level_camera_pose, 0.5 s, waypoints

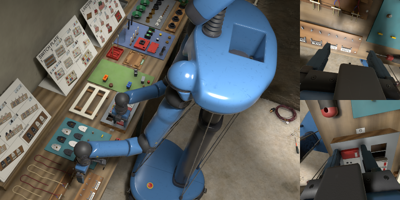R -6 1452 939, 0 100 0, -94 0 34, 53. L -158 1381 599, 0 100 0, 28 0 96, 94. Base. Camera 1508, 9 79 61, 99 -11 0
R498863485500600500406500534053 L460845400500600500528500596094 B500500500

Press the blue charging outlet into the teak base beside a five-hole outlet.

R499856491500600500411500546053
